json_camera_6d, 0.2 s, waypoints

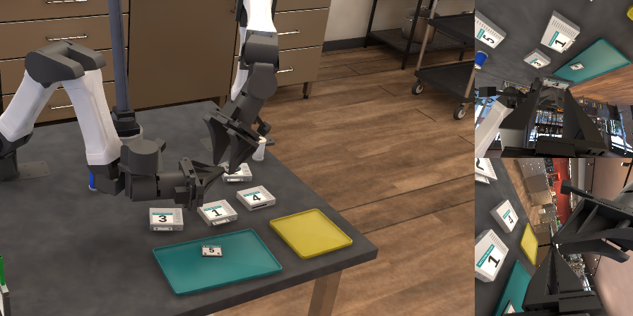R -39 26 1391, 96 -5 29, 11 -86 -50, 2. L -26 14 1391, -52 85 -2, 72 42 -55, 42. Camera 857, 11 -85 -51
{"right": {"position": [-0.039, 0.026, 1.391], "rotation": [-0.276, -0.512, 0.813, 0.106, -0.857, -0.504], "gripper": 0.002}, "left": {"position": [-0.026, 0.014, 1.391], "rotation": [0.464, 0.300, 0.833, 0.718, 0.424, -0.552], "gripper": 0.042}}

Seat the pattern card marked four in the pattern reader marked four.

{"right": {"position": [-0.039, 0.025, 1.391], "rotation": [-0.273, -0.509, 0.816, 0.099, -0.859, -0.503], "gripper": 0.000}, "left": {"position": [-0.026, 0.014, 1.391], "rotation": [0.466, 0.294, 0.835, 0.720, 0.423, -0.550], "gripper": 0.075}}
